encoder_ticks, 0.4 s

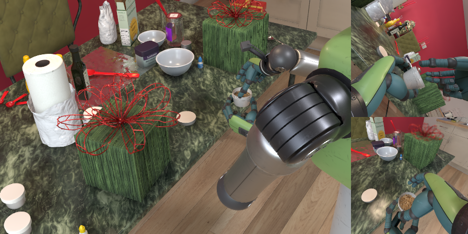R joints 28 28 -44 113 1 -86 99, 565 -127 149, 34 35 -87, 74 -67 2, 79, tips 15 0 124, 24 94 125, 6 94 126, -10 41 66, -22 39 59. L joints 28 -2 -79 57 95 67 41, 559 -125 96, 69 -68 26, -70 -71 0, 48, tips 15 -15 124, 24 -79 125, 7 -78 125, -10 -42 56, -22 -42 51. Camera -319 687 932, 68 -43 -60, -57 -82 -6
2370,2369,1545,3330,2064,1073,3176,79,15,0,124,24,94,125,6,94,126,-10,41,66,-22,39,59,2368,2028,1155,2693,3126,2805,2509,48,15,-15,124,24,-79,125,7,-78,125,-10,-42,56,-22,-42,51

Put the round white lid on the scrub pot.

2530,2353,1462,3202,2237,1193,2874,79,15,-1,124,24,94,125,6,94,126,-10,41,65,-21,39,60,2368,2029,1155,2694,3126,2805,2509,33,17,-37,120,23,-68,124,6,-65,123,-10,-42,56,-21,-41,52
